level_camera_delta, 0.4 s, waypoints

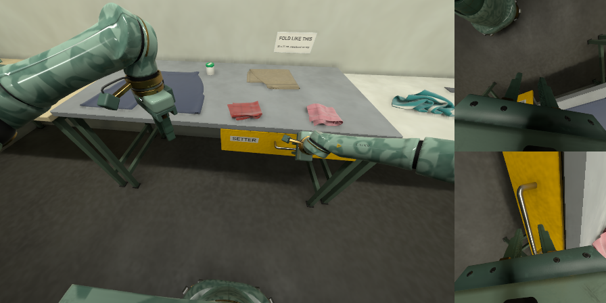R 305 505 464, 6 78 63, 8 -63 77, 31. L -167 277 315, 1 100 -1, -71 2 71, 34. Base. Head 6 49. Camera 1276, 0 75 66, 100 0 0

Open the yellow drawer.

R502526520500500500500 L500500500 B500500500
